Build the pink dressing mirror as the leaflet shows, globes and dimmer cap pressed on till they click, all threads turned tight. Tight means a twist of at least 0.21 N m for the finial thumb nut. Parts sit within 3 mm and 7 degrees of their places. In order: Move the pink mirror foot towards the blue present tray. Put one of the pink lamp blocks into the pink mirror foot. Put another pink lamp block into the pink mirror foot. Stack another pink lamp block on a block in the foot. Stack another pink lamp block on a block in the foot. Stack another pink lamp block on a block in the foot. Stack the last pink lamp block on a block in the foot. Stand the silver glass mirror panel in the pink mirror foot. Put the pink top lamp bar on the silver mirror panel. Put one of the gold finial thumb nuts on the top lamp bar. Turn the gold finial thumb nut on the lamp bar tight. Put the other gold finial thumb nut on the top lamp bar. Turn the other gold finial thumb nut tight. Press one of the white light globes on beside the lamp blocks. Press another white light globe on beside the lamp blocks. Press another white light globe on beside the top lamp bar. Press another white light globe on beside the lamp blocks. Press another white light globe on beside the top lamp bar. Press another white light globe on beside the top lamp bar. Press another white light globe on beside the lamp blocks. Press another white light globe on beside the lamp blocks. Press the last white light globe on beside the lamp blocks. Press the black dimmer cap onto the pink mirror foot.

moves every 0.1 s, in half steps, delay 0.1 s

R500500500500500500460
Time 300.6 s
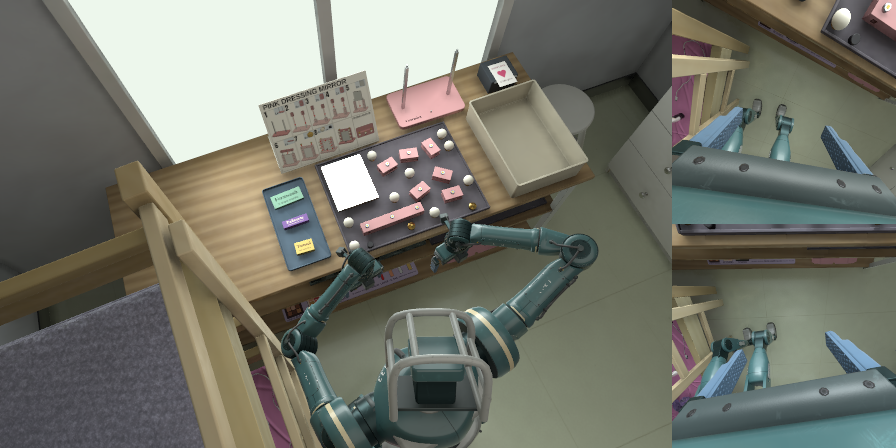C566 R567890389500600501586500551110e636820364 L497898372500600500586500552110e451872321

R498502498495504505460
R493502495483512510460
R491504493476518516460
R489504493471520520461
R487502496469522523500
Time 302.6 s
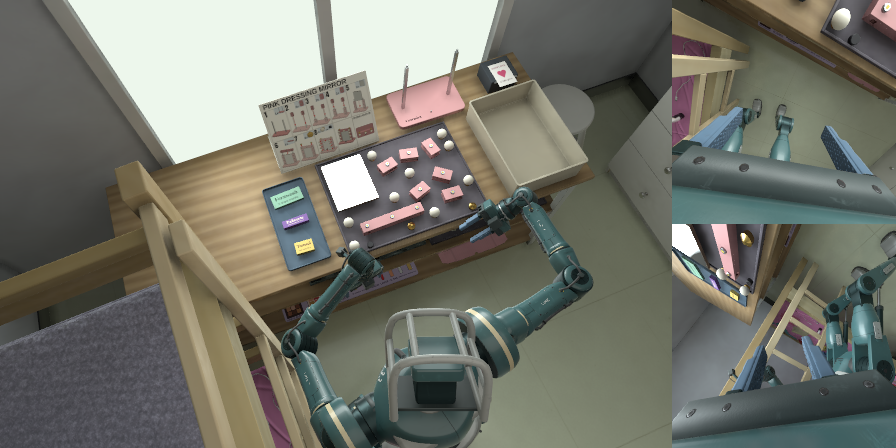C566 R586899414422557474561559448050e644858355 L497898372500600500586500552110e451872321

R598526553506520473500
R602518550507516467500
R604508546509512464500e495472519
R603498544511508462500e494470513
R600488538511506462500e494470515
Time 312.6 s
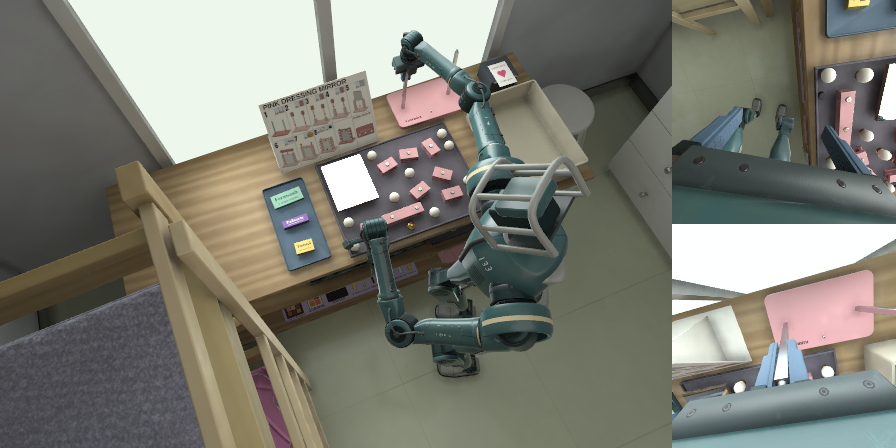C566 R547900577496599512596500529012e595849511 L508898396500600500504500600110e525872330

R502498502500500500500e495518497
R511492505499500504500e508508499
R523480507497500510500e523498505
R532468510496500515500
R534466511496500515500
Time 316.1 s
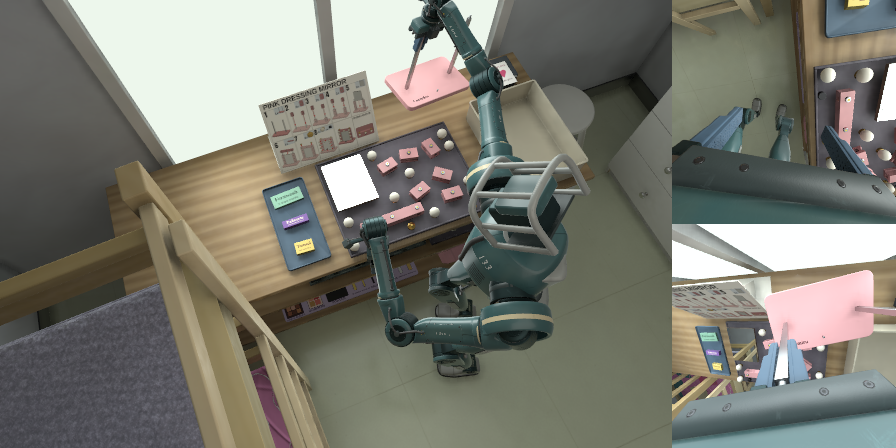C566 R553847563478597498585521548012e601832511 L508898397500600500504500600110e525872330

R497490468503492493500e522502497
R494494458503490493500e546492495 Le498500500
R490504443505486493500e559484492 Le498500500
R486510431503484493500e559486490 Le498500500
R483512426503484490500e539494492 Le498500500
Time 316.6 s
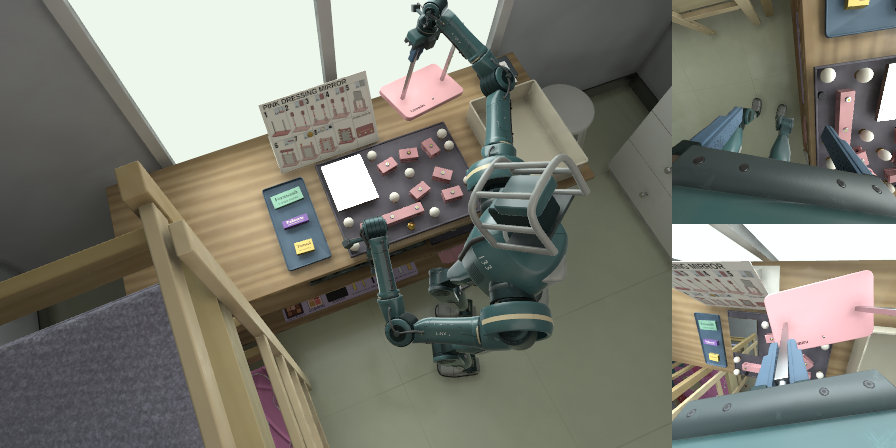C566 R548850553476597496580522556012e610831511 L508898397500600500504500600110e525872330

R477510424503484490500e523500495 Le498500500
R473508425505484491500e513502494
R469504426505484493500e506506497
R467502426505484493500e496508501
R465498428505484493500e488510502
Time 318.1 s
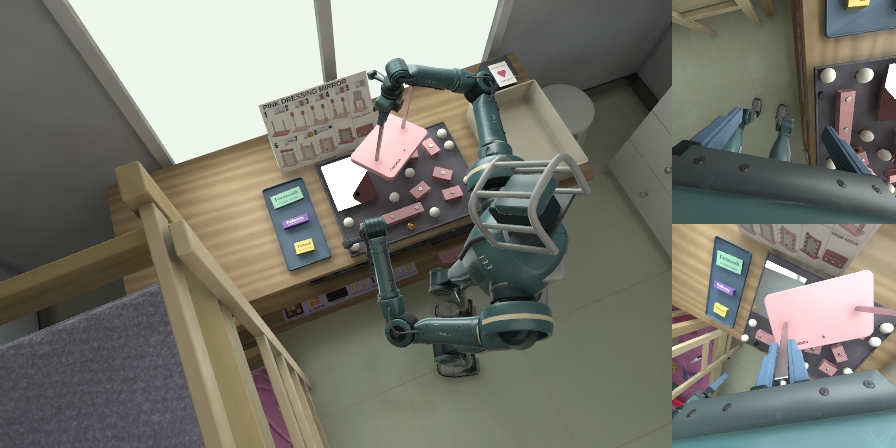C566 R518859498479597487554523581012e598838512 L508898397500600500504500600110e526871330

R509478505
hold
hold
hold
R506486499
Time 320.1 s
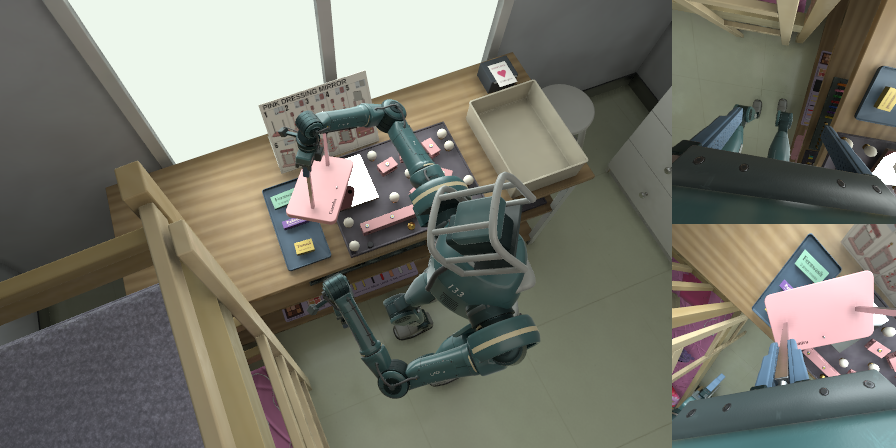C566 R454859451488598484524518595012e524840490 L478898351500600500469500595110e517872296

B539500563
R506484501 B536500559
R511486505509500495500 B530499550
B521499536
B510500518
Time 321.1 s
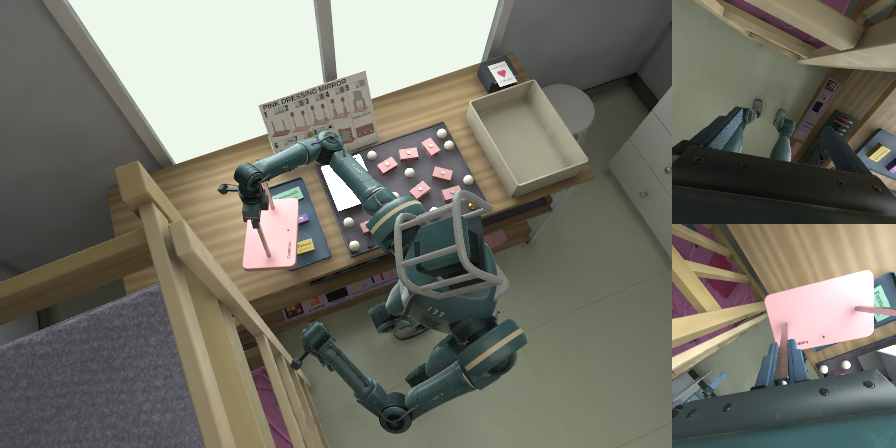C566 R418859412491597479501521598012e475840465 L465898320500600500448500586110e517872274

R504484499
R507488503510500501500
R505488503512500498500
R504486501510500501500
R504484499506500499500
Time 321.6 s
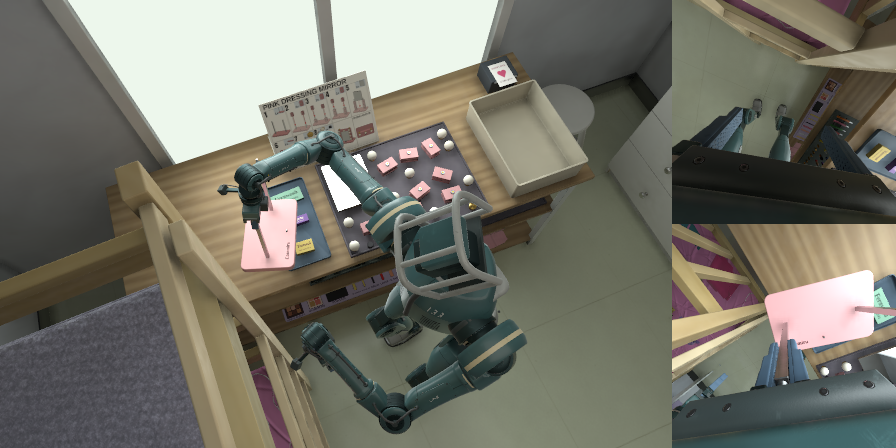C566 R418859411490597479500521598012e475840465 L465898320500600500448500585110e517872274

R486490502506500499500
R460498504
R442504504
R436504503509498505500
R438502505
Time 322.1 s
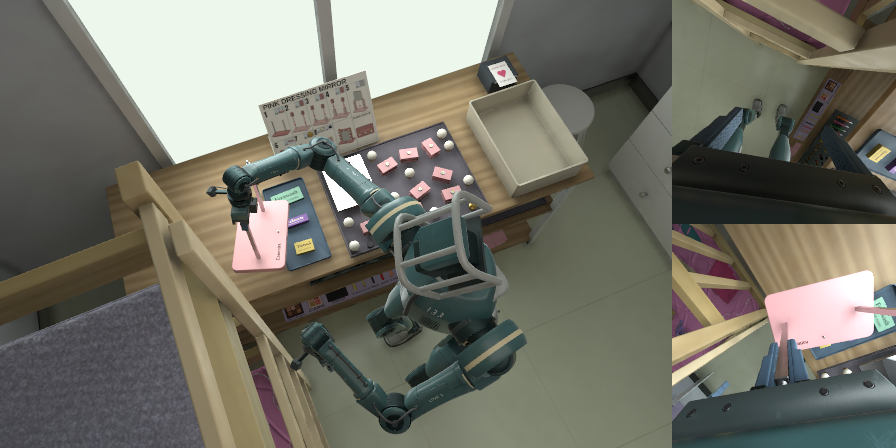C566 R408861411490597479500521598012e470841461 L465898320500600500448500585110e517872274

R438504507
R438508505
R440512505508500501500
R444512504
R450510503
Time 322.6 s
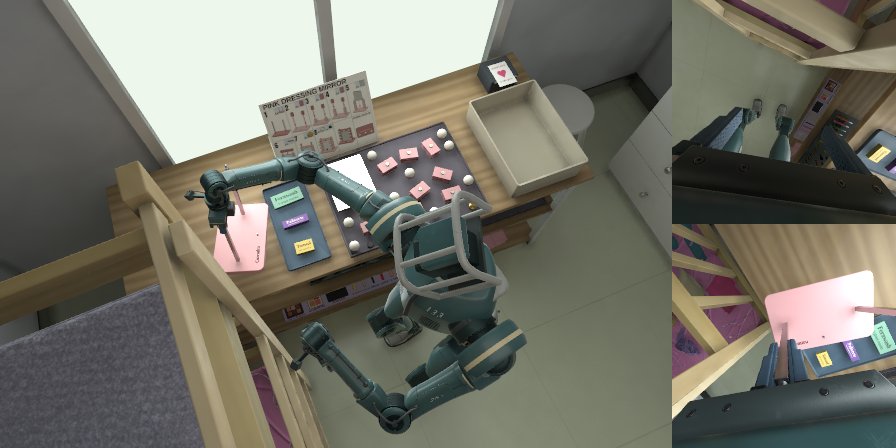C566 R390868412489597479499521598012e461844451 L465898320500600500448500585110e517872274

R470502502
R492492501508500501500
hold
hold
hold
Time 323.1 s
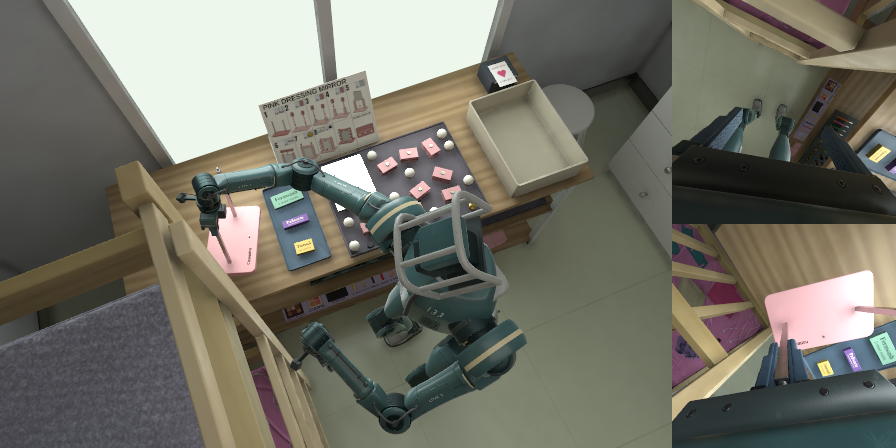C566 R383871412489597479499521598012e457845445 L465898320500600500448500585110e517872274

R504482501508500503500
R504490501
R505512503
R506536501
R506544501
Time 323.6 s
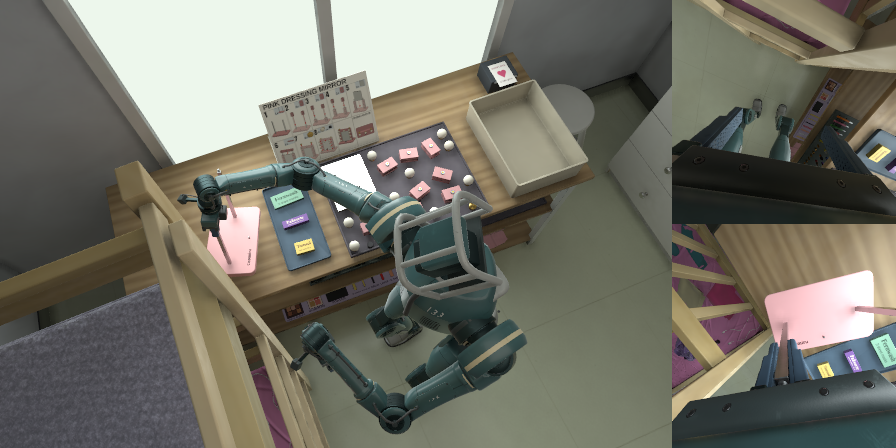C566 R383875412487597479499521598012e458845446 L465898320500600500448500585110e517872274

R507540503
R505528503
R504520501
R506512499512500500500
R505508493512500500500
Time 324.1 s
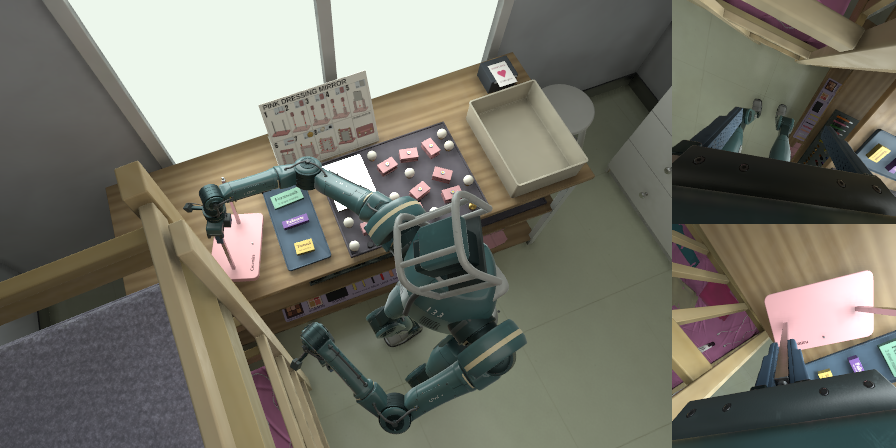C566 R383888412488597479499521598012e460849448 L465898320500600500448500585110e517872274

R506506487516500500500
R505510479518500499500
R505512475518500499500
R505512475518500499500
R505512475518498499500
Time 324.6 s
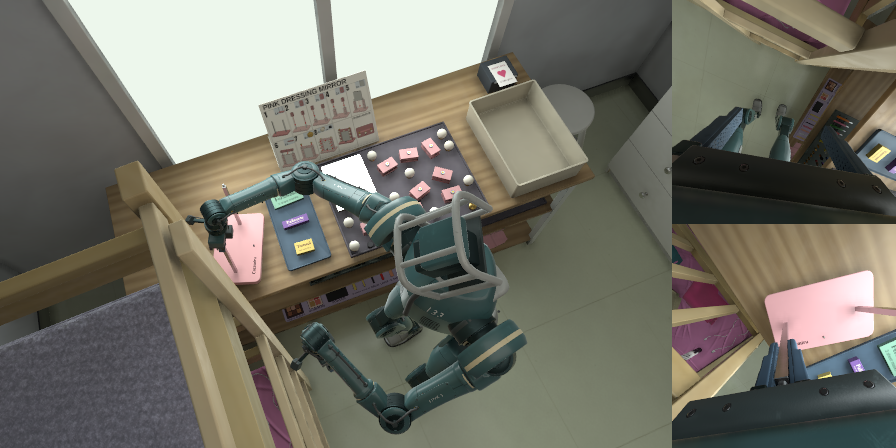C566 R383894407488599490500510599012e458851446 L465898320500600500448500585110e517872274

R505510475518498499500
R505512475518500499500
R505510477516500500500
R504500487
hold
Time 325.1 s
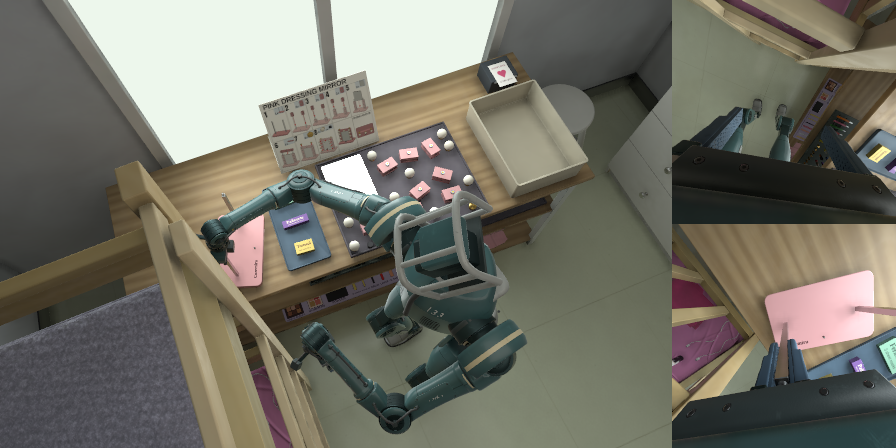C566 R384900401488599501500499600012e455854440 L465898320500600500448500586110e517872274

hold
hold
R502504498500498500538
hold
hold
hold
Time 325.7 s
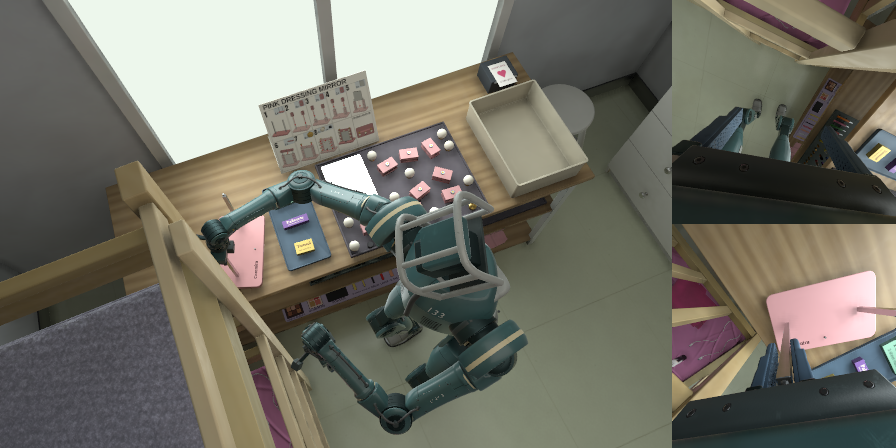C566 R384900400487599499500501600019e454854439 L466898320500600500448500585110e517872274

hold
R502502502
hold
hold
R500490500
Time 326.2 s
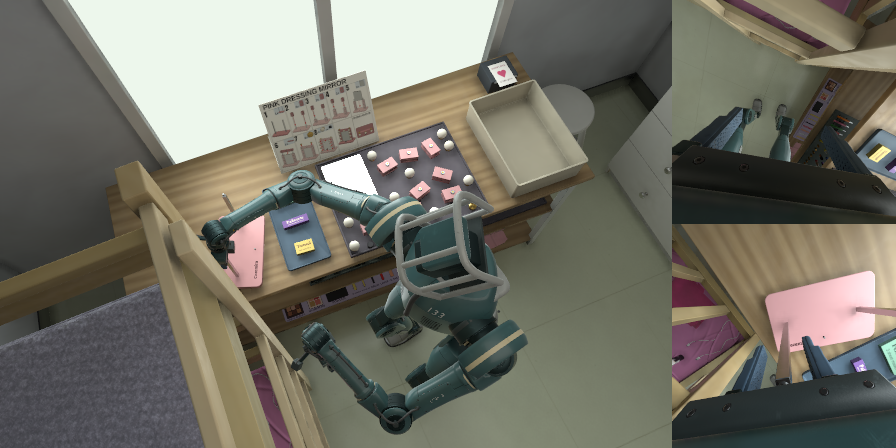C566 R384900400488599500499500600050e455854439 L466898320500600500448500585110e517873274

R500458500
R500426500
R500404500
R497400496498500502512
R484412484489498510500
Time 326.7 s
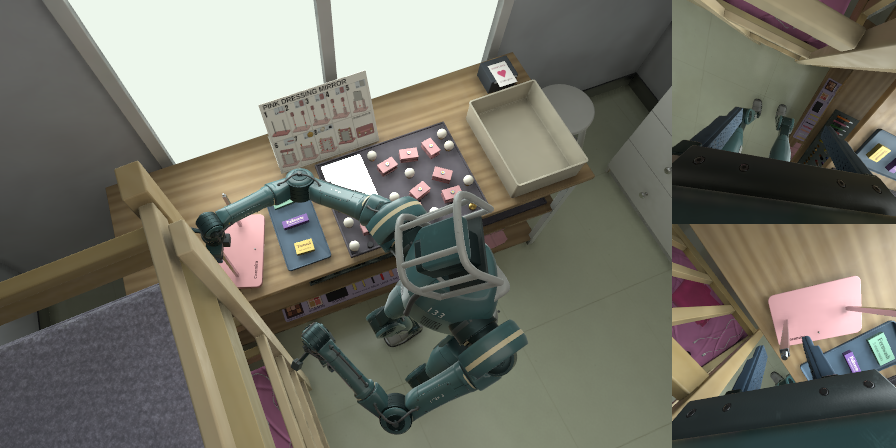C566 R384883400487599500499500600050e453850438 L466898320500600500448500585110e517872274

R469430470480496517500
R462446463475494522500
R460452463473494524500
R461452465471496526500
R463450467471498526500
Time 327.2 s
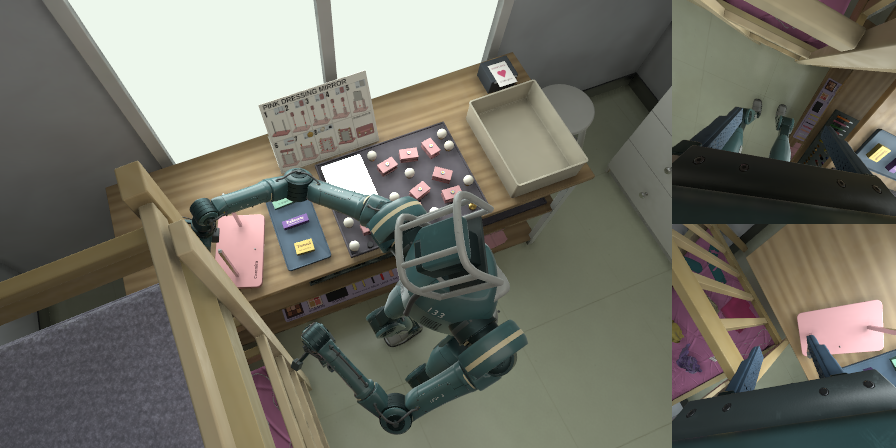C566 R375866392470593479493520598062e452845437 L466898320500600500448500585110e517872274

R463446469471498524500
R466442473471498524500
R468438476471498526500
R471436480471500526500
R471434484471502524500
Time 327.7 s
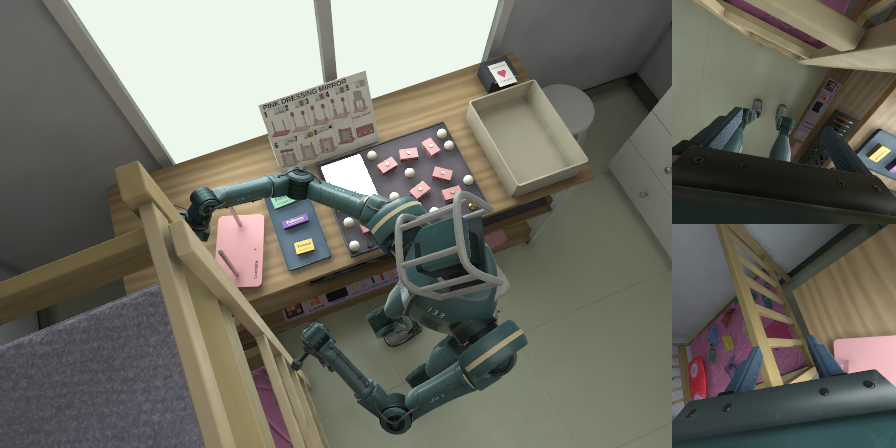C566 R366850385451575455484543589062e453845438 L466898320500600500448500585110e517872274

R474432490471502524500
R477430495471502524500
R480428499471502524500
R480424505469504525500
R483424510469506525500
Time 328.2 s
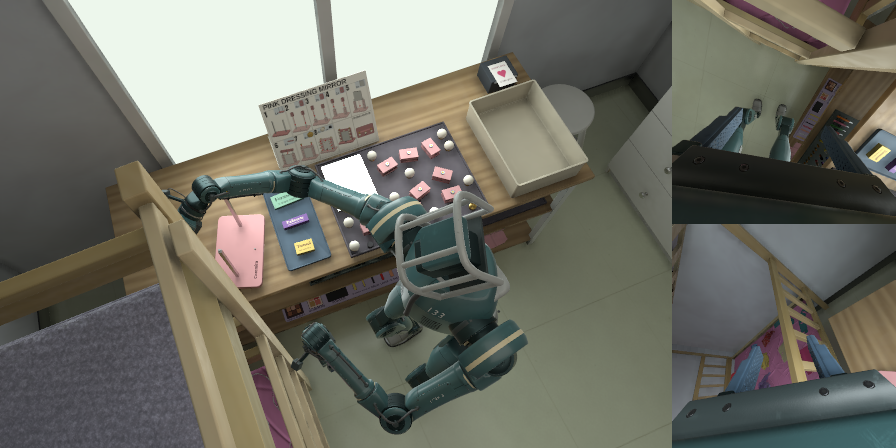C566 R359831383435547440474561575062e454846440 L466898320500600500448500585110e517872274

R486426516469506523500e511498519
R489426520469506523500e510500517
R492424527469508523500
R495426533469508523500
R496428541469508523500
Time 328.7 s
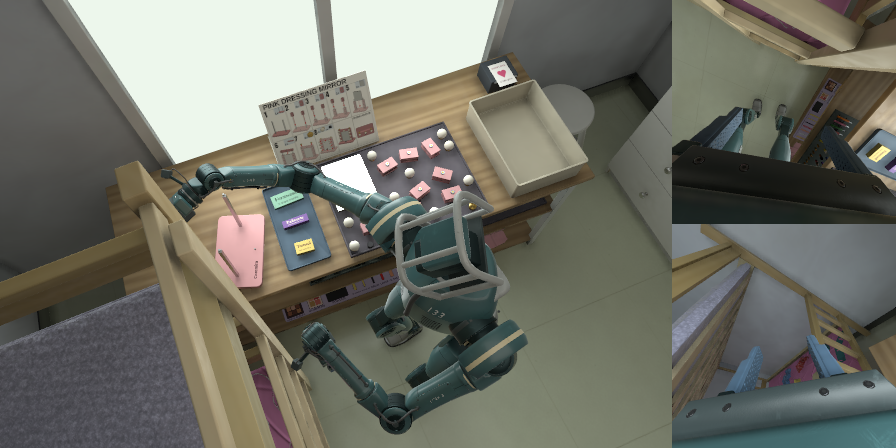C566 R356811388425513435463574557062e456846444 L466898320500600500448500586110e517872274

R498428545469508523500
R503432550467510521500
R506436556466510519500
R507438564466510519500
R510442567467512521500
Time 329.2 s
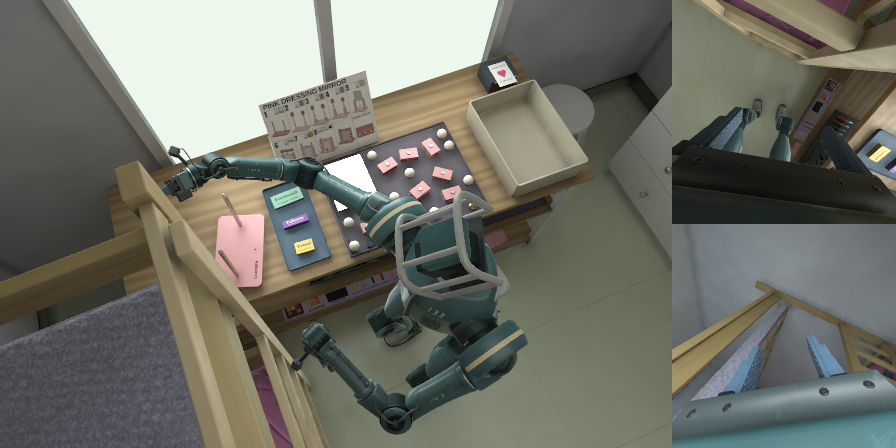C566 R357792402420478443452580537062e459848448 L466898320500600500448500585110e517872274

R512446573466512519500
R517452578466512519500
R520456582466512519500
R520462586466512517500
R525468589466512517500e503536495
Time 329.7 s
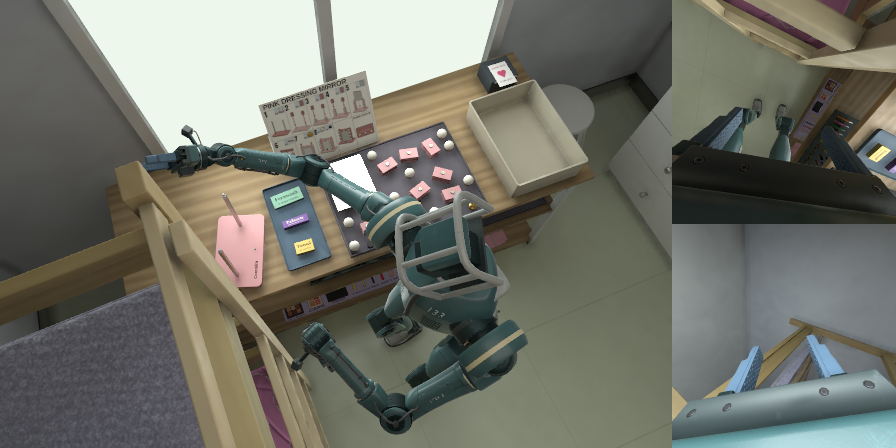C566 R361778424422449464441579517062e463852452 L466898320500600500448500585110e517872274

R527474593466514517500e498546484
R528482597466514517500
R532486598466514517500
R536494600466514515500
R541498601464514515500
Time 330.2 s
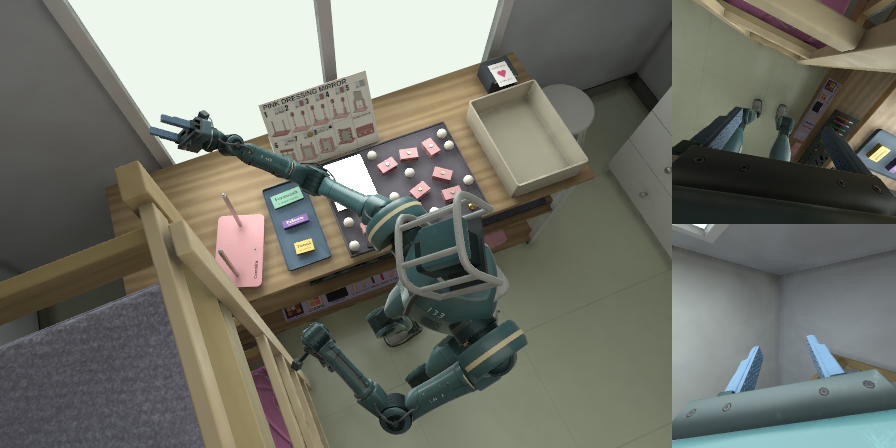C566 R369773450429430493430572501062e463862449 L466898320500600500448500585110e517873274

R543506601464514515500
R543514601466514515500
R545520601466516515500
R549526600466516515500
R552534598466514515500e498530472
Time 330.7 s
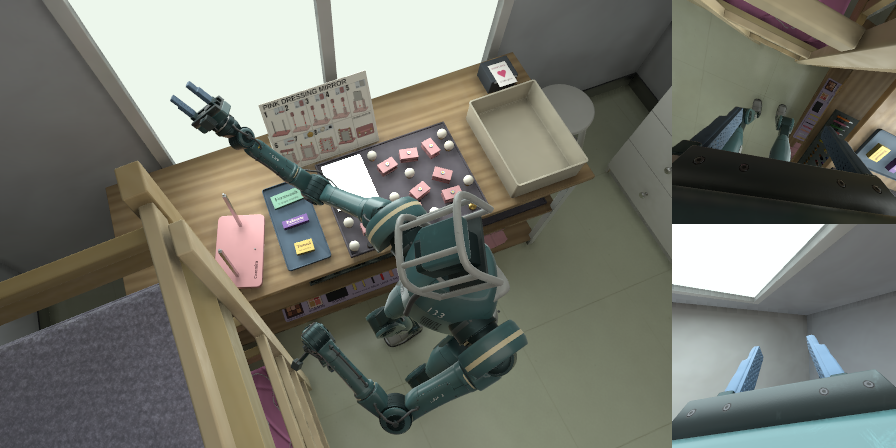C566 R382776478440424526420559489062e464871445 L466898320500600500448500585110e517873274

R554540595466516515500e511526494
R555544591466516515500e519524505
R559548589466516515500
R561552584468516515500
R560558580468516515500
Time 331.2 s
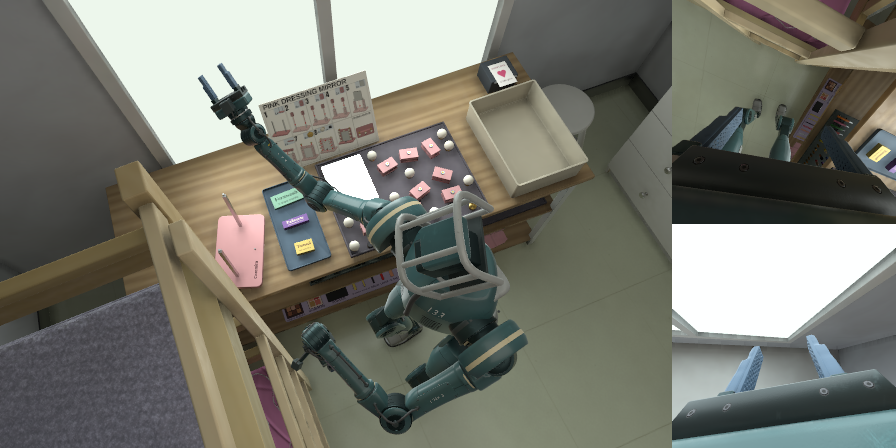C566 R397789503457431558411543485062e467878443 L466898320500600500448500585110e517872274

R561564576468516515500
R565568572470516514500
R566572567470516514500
R566574563469516512500
R567576557470516514500e496516472
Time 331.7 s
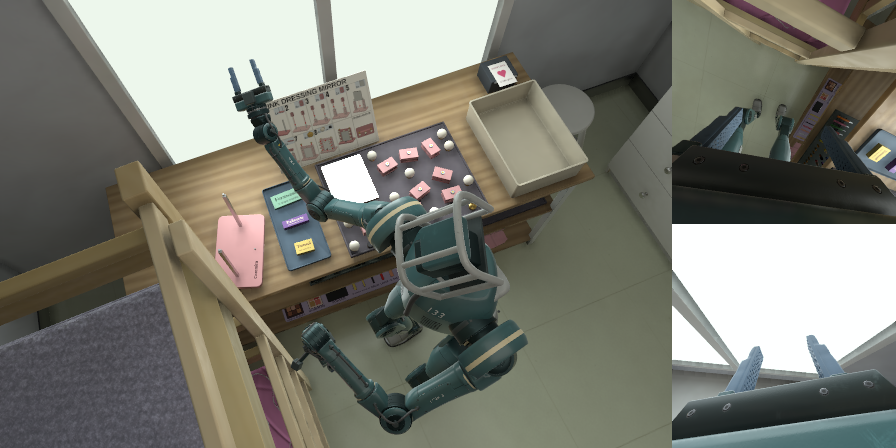C566 R415807523475447581404527488062e467885437 L466898320500600500448500585110e517872274

R568578553472516514500e494514473
R569582547471518512500e499514476
R571584542472518514500e499512480
R572584536472518514500
R571588532472518514500
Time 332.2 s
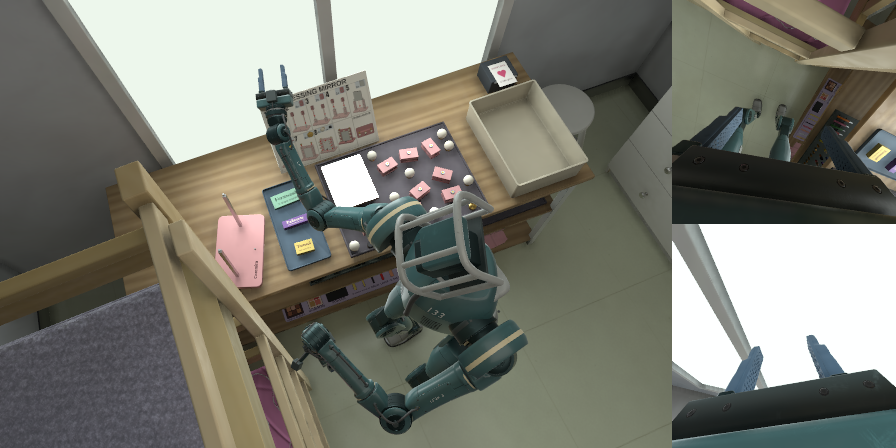C566 R433830536494468595401512498062e467889431 L466898320500600500448500585110e517872274

R573588528472518514500
R574588522474518514500
R575588516474520514500
R574590510474520514500
R573590504474520514500
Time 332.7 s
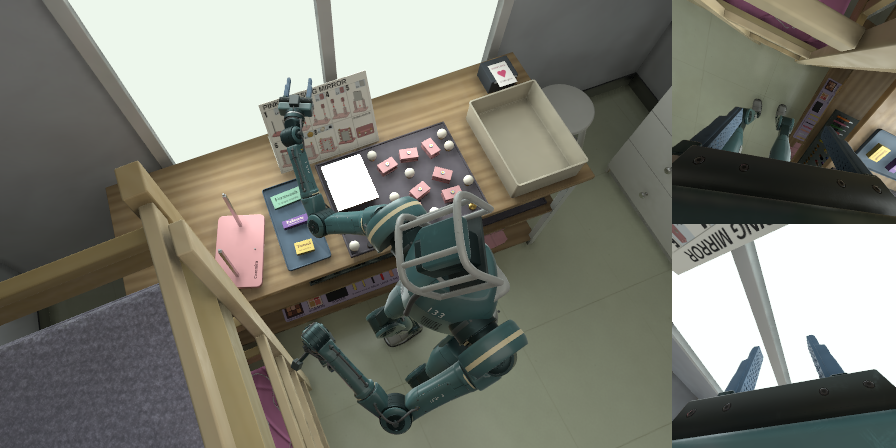C566 R454854543514494599401501514062e467892425 L466898320500600500448500585110e517873274

R575592499476520514500
R576590495476522514500
R575588489476522514500e493498481
R574586483476522514500
R564576483479520511500
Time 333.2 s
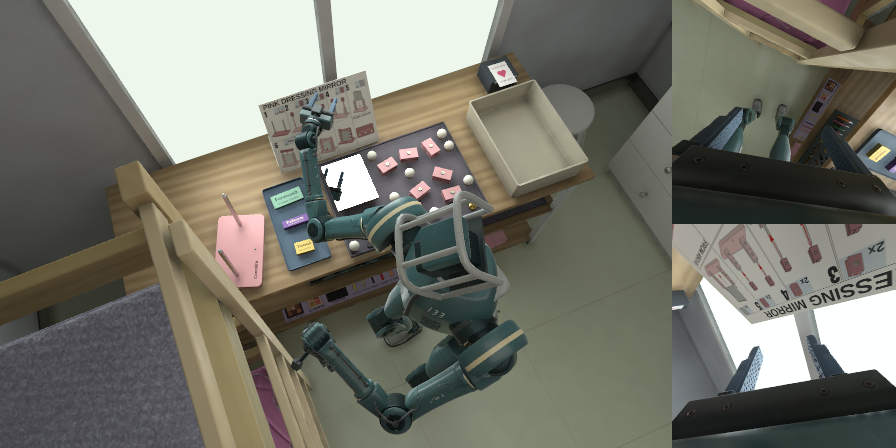C566 R474879541532520593406493533062e467893420 L466898320500600500448500586110e517872274

R537544489489512506500
R512512496
hold
hold
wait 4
R533536487491510505500
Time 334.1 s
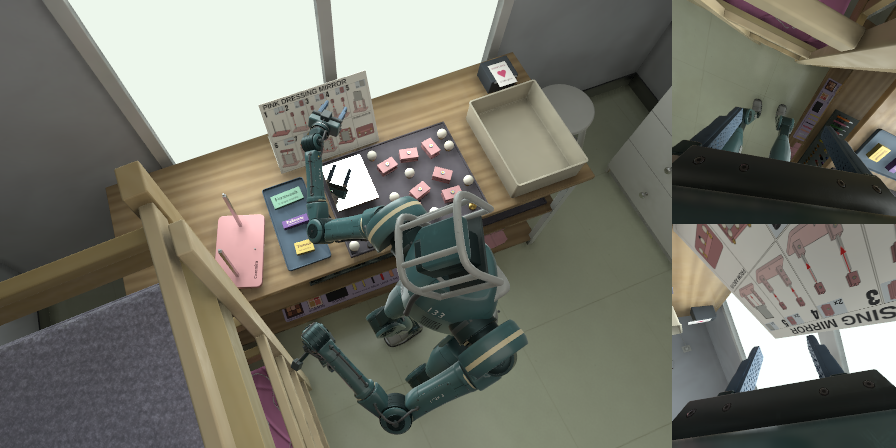C566 R481887539537527589409493541062e467894419 L466898320500600500448500585110e517872274

R563572473481520511500
R574584463478524513500
R573582459478524513500
R572580453480526513500
R571578447480526513500
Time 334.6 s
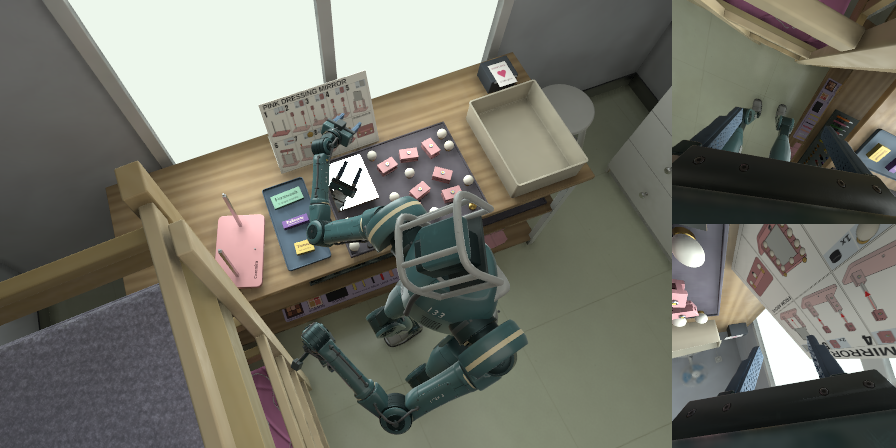C566 R496903532548544576418492556062e466894417 L466898320500600500448500585110e517872274

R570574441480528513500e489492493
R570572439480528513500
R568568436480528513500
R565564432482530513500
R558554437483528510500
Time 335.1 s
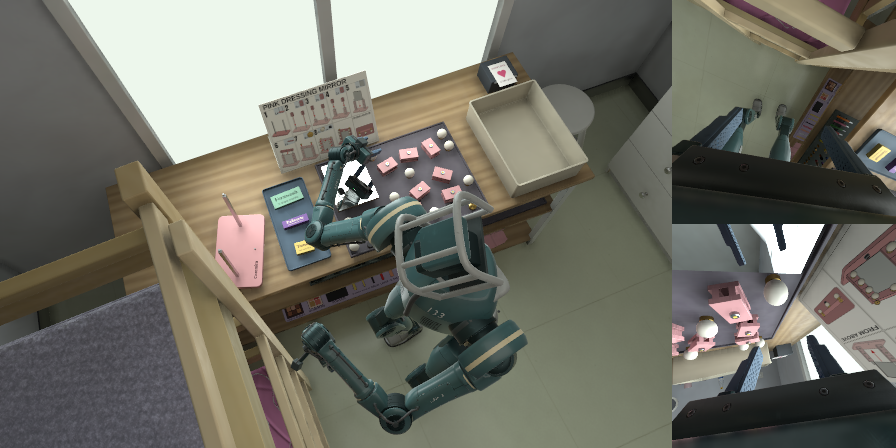C566 R515924516557563552435496576062e465893415 L466898320500600500448500585110e517873274

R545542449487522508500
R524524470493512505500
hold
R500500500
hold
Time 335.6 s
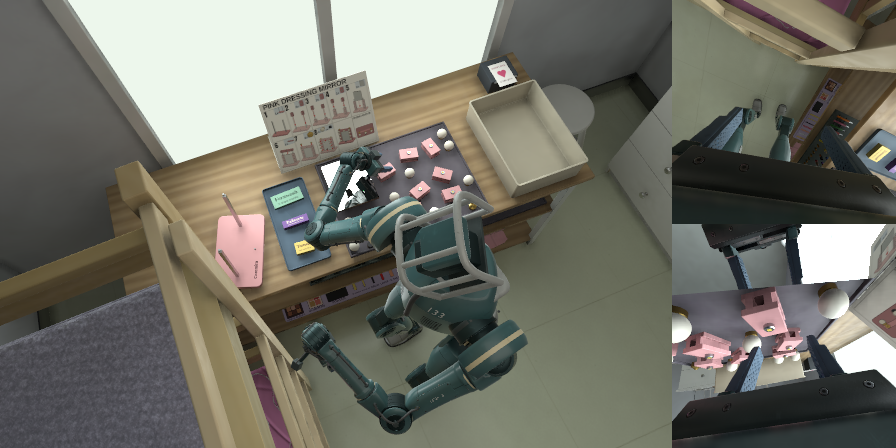C566 R524933505560571536449499586062e465893415 L466898320500600500448500585110e517873274

R500500498
R491502479500498498500
R484506460500496498500
R492516461
R507528477500498500500
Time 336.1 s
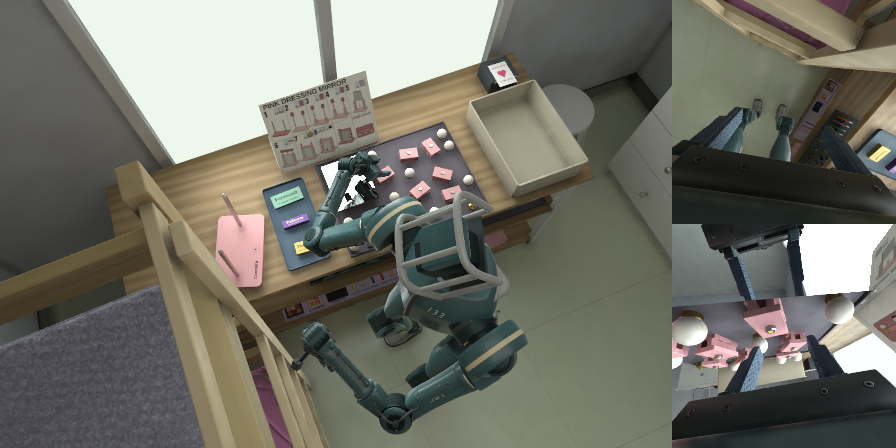C566 R522934500560570538447500585062e464893410 L466898320500600500448500585110e517873274

R513538494
R513540504
R509538505
R502534502500500500460
R500522500500500500460
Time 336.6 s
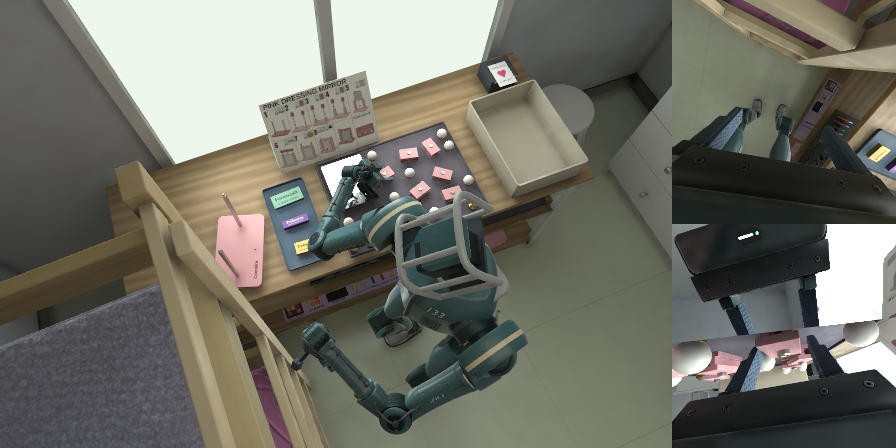C566 R525944498560571538447500585062e467897407 L466898320500600500448500585110e517873274

R500510500500500500460
R500502500500500500460
R500500500500500500460
R500500500500500500490
R500500500500500500490
R500500500500500500490
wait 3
R500466500e484484502
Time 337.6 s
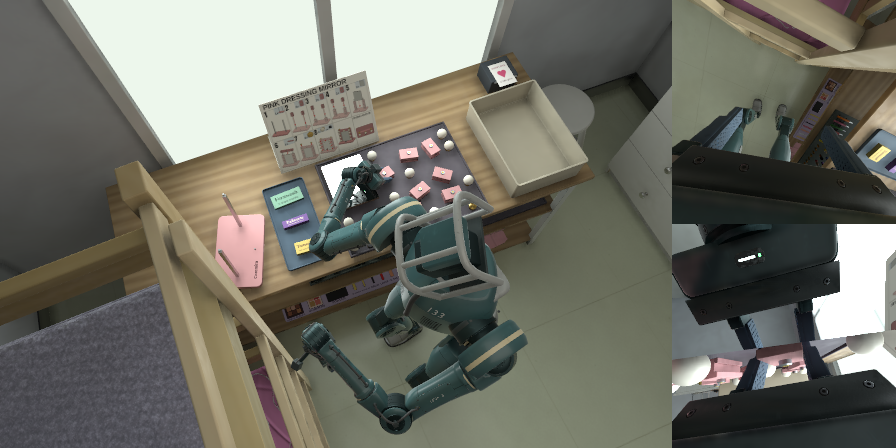C566 R525946498560570538447500585043e468898407 L466898320500600500448500585110e517873274

R496430499
R481412493499500506500
R462412485500502514500
R438424475499504524500
R420436465500504530500
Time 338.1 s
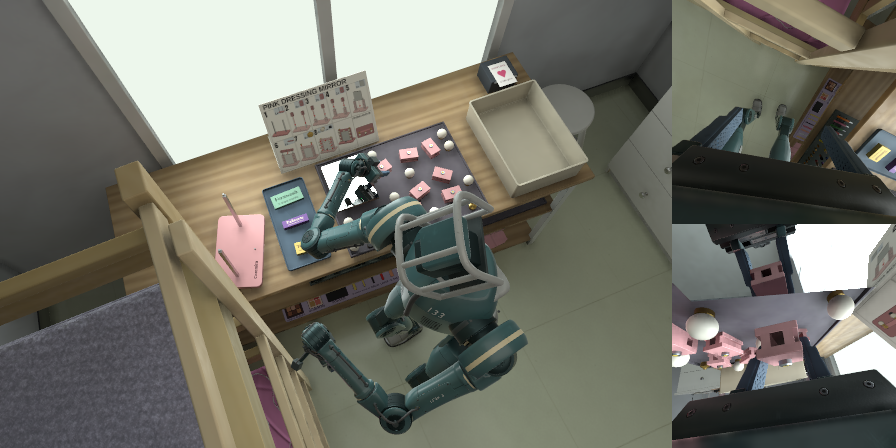C566 R521929497556574538447497585043e461890407 L466898320500600500448500585110e517872274

R411444460499504533500
R408448461497504535500
R405450459497506535500
R405450457497506535500
R405450457495506537500
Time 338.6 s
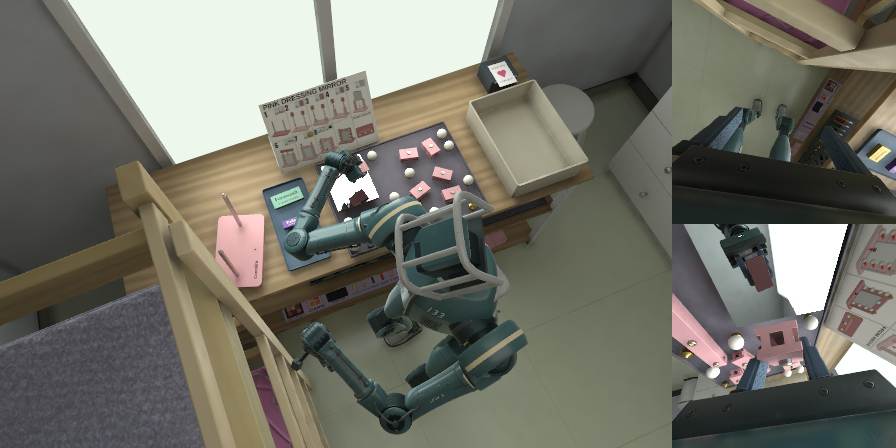C566 R497913486533588534454483587043e450872398 L466898320500600500448500585110e517872274

R405452457493508537500
R403454455493508535500
R401454456493508535500
R401454456491508536500
R401456456489506536500
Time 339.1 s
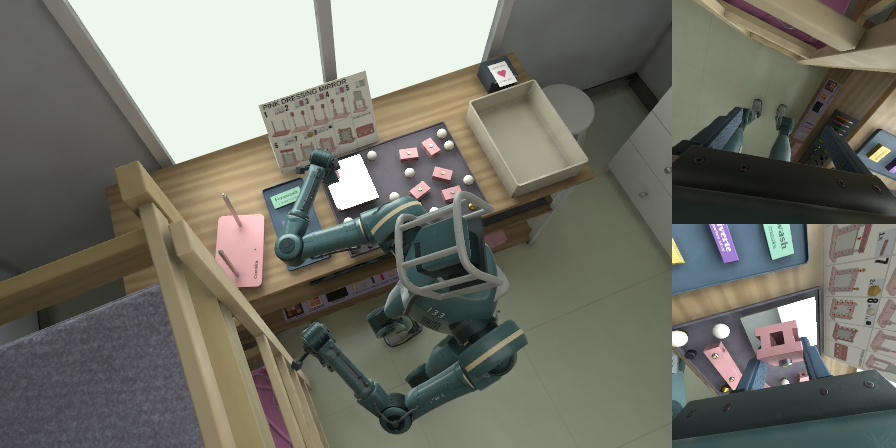C566 R471899474503596528468474591043e447855387 L466898320500600500448500585110e517872274

R401458456489506536500
R399456456489508536500e507442465
R399456456487508536500e511440466
R397458458485506535500
R397458460485506535500
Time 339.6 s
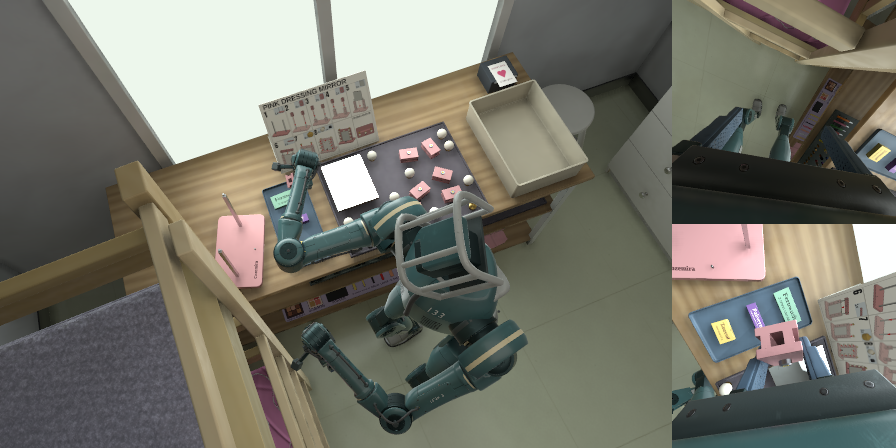C566 R443887462472594519483476596043e448839377 L466898320500600500448500585110e516873274

R395456460484506533500
R397458460484506533500
R396460462484506533500e510464486
R394460467482506531500
R398460468482504529500
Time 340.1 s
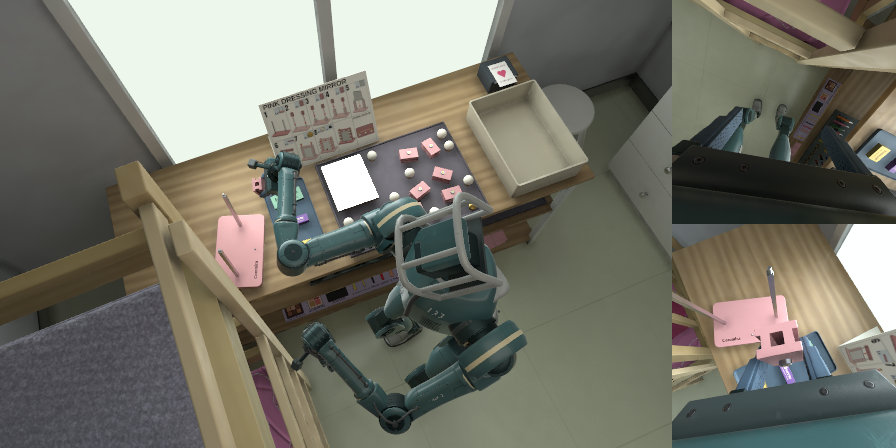C566 R415875451446584508495488599043e451829372 L466898320500600500448500586110e516873274

R409466473484502527500
R426470478487502522500
R460482490494502513500
R488494498
hold
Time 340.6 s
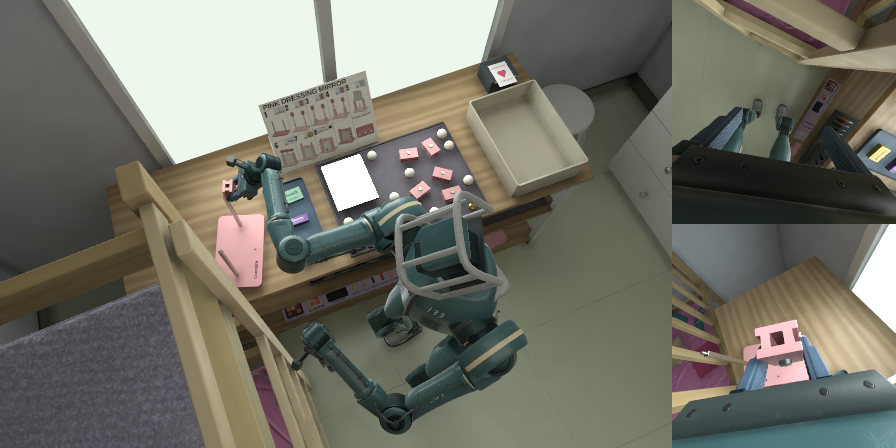C566 R393867444430571499499500600043e452824372 L466898320500600500448500585110e517873274

hold
hold
hold
R502502502
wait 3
R478510513
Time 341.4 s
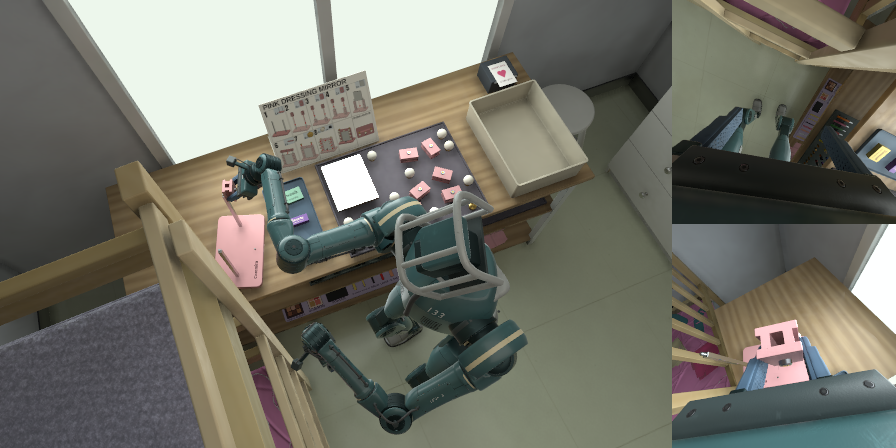C566 R393867445429571499499500600043e452824372 L466898320500600500448500585110e517872274

R455518527e483508539
R454526529498502500500
R467526521
R483528508
R496532503
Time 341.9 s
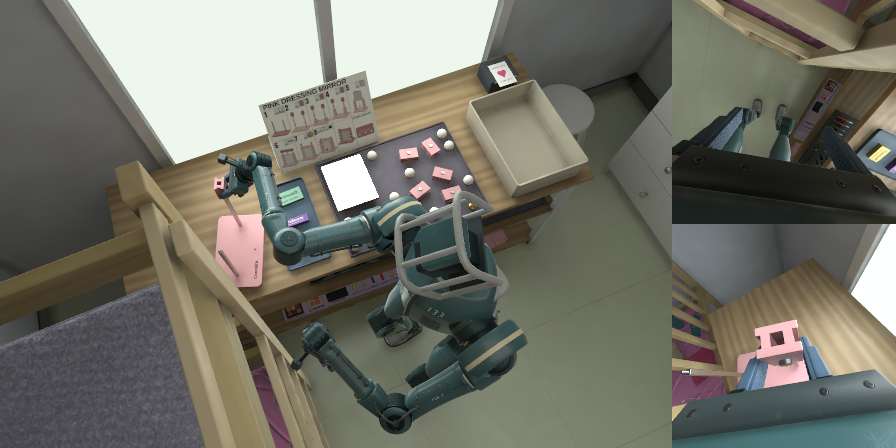C566 R385871450429571499500501600043e449827380 L466898320500600500448500586110e517873274

R500532500
R500528500
R502518500
hold
hold
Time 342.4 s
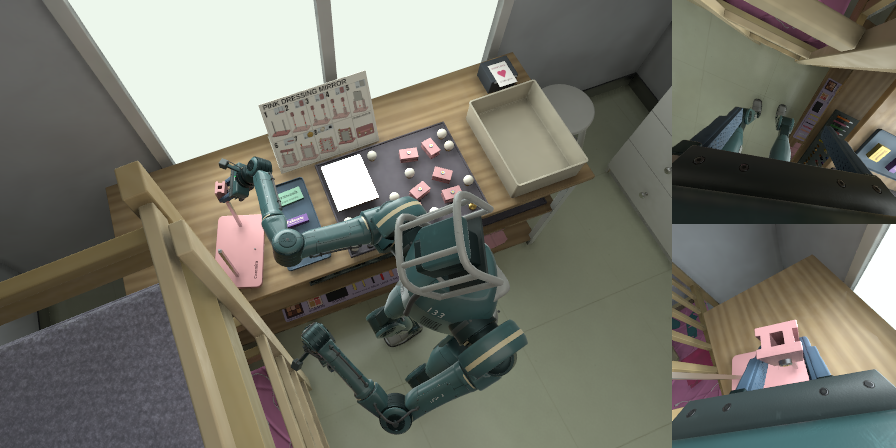C566 R384879450429570500500501600043e448832380 L466898320500600500448500585110e517873274

R502532500
R502564500e495526507
R504584501
R504588501
R504592501
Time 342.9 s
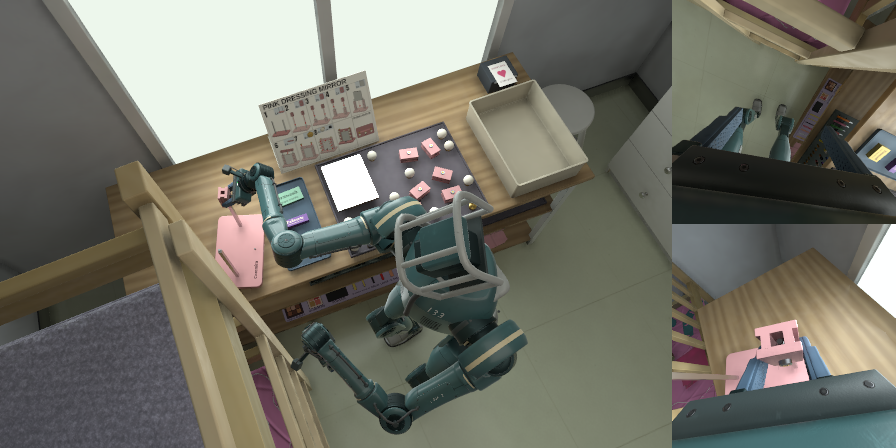C566 R384891450429570499500501600043e447837381 L466898320500600500448500585110e517872274

R504592501e499550508
R506592501e500548512
R506592501e502552514
R506592501e504558516
R506590501e506556515
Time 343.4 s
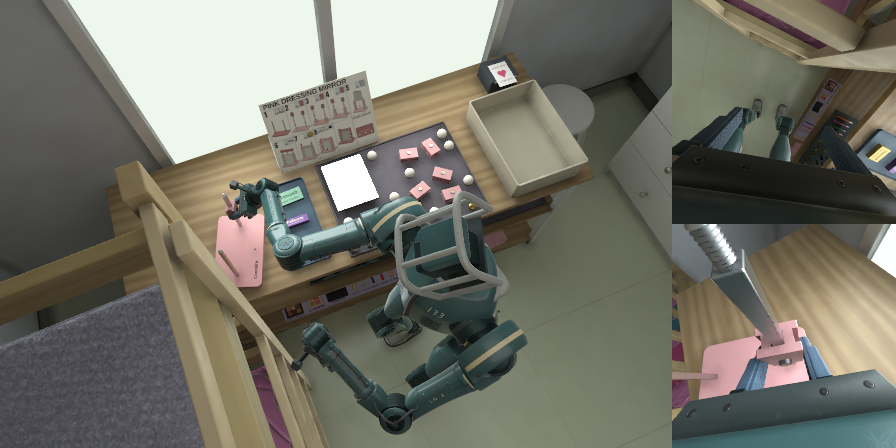C566 R383916450429571499500501600043e447851384 L466898320500600500448500585110e517872274

R506584501e507550517
R506574501e507544519
R506558501
R504540501
R504522501
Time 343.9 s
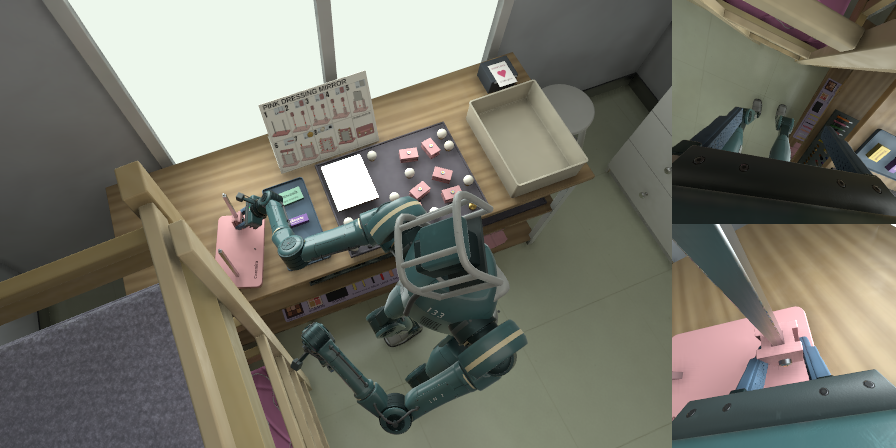C566 R384937450429571499500501600043e448864389 L465898320500600500448500585110e517872274

R506508501
hold
hold
R506508501500500498517
hold
